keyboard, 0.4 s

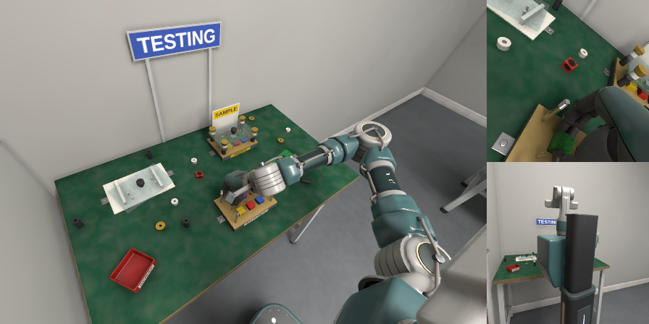R 38 635 398, -1 100 -6, -59 4 81, 19, tips 15 28 124, 24 62 125, 7 62 126, -10 43 56, -22 42 51. Base. Camera 1460, 9 75 66, 99 -12 0

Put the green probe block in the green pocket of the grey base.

> f2 w2 i1 x15
